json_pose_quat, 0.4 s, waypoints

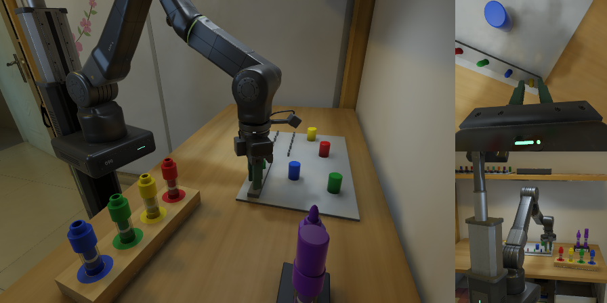R 677 26 45, 0 0 -100, 73 -69 0, 27. Base. Camera 934 -409 370, -55 71 -44, 81 59 -5
{"arm": {"position": [0.677, 0.026, 0.045], "rotation": [0.002, -0.918, -0.396, 0.001], "gripper": 0.027}, "base": [0.000, 0.000, 0.000]}

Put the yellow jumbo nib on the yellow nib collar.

{"arm": {"position": [0.678, 0.026, 0.041], "gripper": 0.008}}
